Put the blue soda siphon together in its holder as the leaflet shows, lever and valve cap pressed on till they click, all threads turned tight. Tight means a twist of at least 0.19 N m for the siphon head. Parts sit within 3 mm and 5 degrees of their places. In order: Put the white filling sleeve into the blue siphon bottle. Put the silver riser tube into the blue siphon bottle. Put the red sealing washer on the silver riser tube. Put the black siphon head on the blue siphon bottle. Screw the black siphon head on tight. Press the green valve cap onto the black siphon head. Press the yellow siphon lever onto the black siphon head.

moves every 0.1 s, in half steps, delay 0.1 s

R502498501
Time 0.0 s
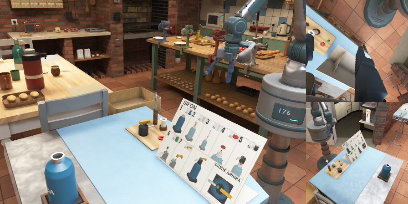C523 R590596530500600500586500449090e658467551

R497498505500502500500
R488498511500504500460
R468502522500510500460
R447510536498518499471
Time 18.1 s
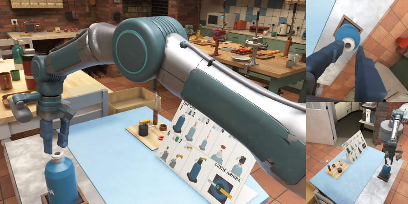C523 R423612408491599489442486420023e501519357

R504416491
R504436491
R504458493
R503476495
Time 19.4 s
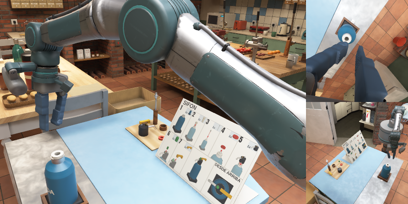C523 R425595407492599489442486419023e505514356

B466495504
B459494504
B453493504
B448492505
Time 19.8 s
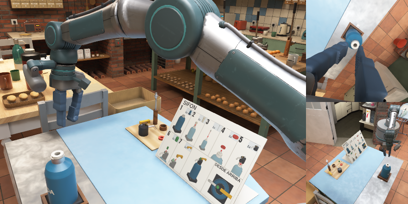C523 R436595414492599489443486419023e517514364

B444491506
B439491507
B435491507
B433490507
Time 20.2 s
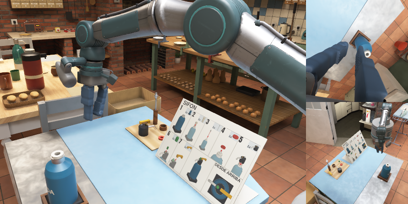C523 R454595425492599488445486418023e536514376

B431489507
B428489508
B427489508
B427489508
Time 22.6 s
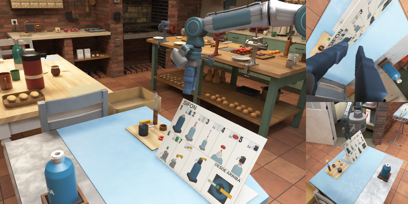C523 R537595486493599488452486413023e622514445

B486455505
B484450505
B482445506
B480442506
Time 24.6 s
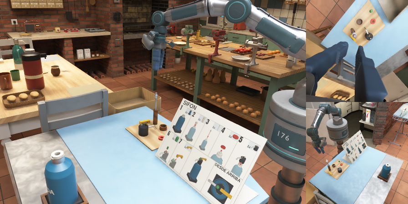C523 R506595568494599487458486410023e594513532

hold
hold
hold
hold
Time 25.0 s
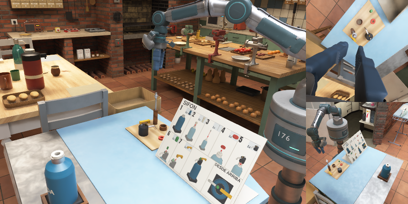C523 R506595568494599487458486410023e594514533

R503510497
R505526495500502500500
R503552489498506500500
R502572485498510500500
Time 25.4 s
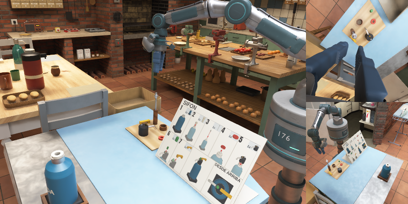C523 R506599567494599487457486411023e594515532

R502584483498512500500
R502580485500512502500
R503560489500508502500
R504534493500504502500
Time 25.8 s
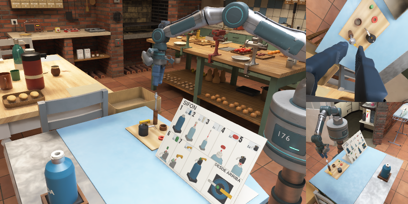C523 R506617564492599487450485415023e592518532

R504514499
R504502499
hold
hold
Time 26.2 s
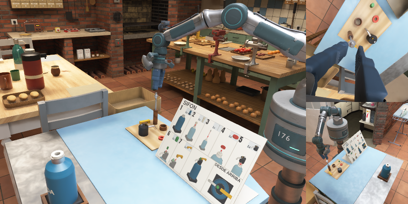C523 R506620564492599487449485415023e591520532

R504504499
R504514501
R504526501
R502530501
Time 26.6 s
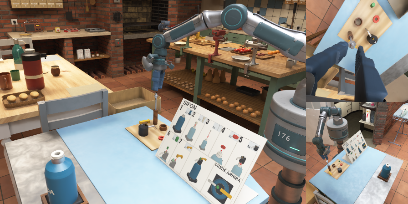C523 R506623564492599487449485415023e591520533

R502528501
R504520501
R504514501
R504508501500500500485
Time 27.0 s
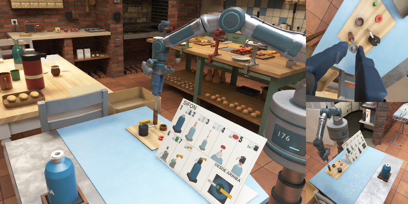C523 R506629564492599487449485415023e589524534

R504504501
hold
hold
R504496499500500500495
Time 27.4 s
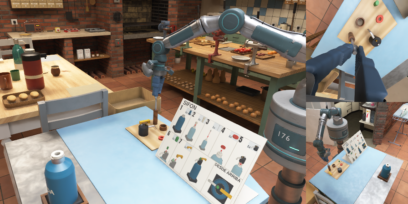C523 R506630564492599487449485415011e589525534

hold
R504494499
R504484499
R504468499
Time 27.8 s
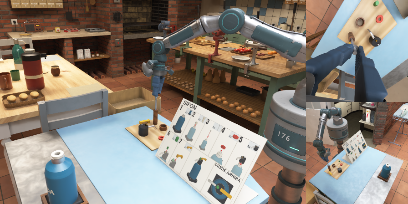C523 R506629564492599487449485415010e589524534

R504442499
R504418499
R504394499
R504378499
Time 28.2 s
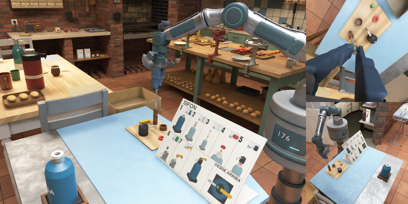C523 R506613564492599487449485415010e592516532

R509370504
R515372509
R521374518
R529376524
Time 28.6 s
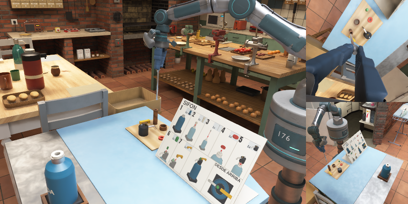C523 R508589566492599487449485415010e596509531

R534378529500502500500
R537380532
R539386534
R537396534
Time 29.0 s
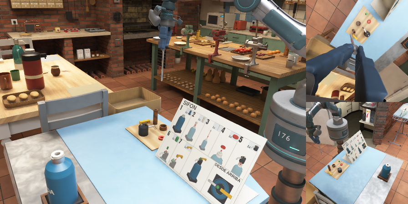C523 R515561574491599487448485416010e603502533

R534416529
R528442522
R520472516
R514496507
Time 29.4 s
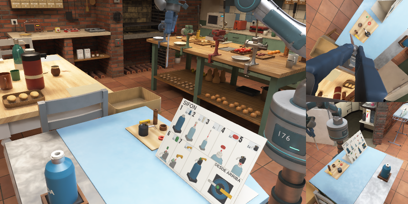C523 R520548579491599487448485416010e604503536

R509504502
R506500501500502500500
hold
hold
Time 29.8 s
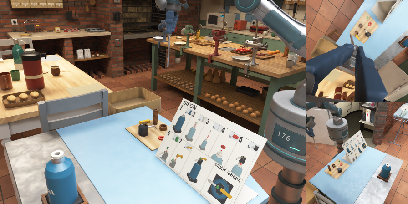C523 R521548580492599487447485416010e604503537

hold
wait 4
B501502500
B503508499
B506518497
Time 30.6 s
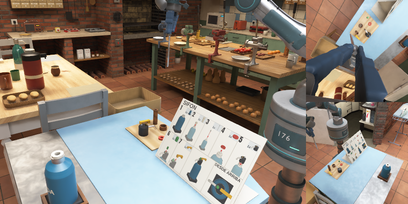C523 R521549579492599487447485416010e605503535

B509528496
R508494492 B512536496
B514544495
B516551493
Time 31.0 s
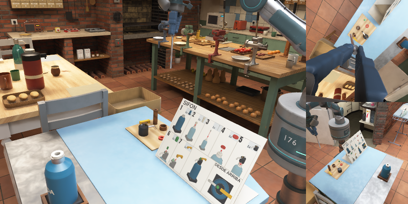C523 R525548570492599487446485417010e609502525

B519556492
B521561492
B521564492
B522566492
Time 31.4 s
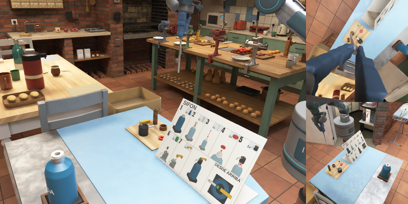C523 R534548550491599487445485418010e617502504

B522566492
B521565492
B520562492
B519558492
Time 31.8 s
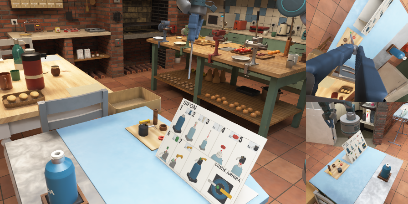C523 R544548524491599488443485419010e626503477

B518552493
B516546494
B513538495
B509530496
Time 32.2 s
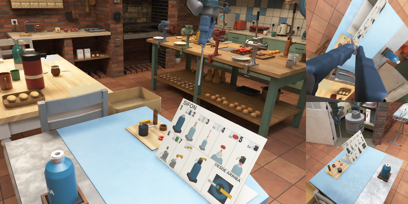C523 R553548503491599488441485421010e633503452

B506521498
B504511499
B503503499
B506501499
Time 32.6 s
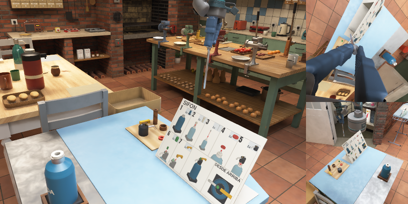C523 R556548496491599488440485421010e635503446

B511501499
B518502498
B524504497
B530505496
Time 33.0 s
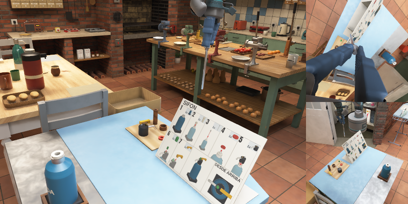C523 R552548494491599488440485421010e631503443

B536506496
B541506495
B546507495
B551508494
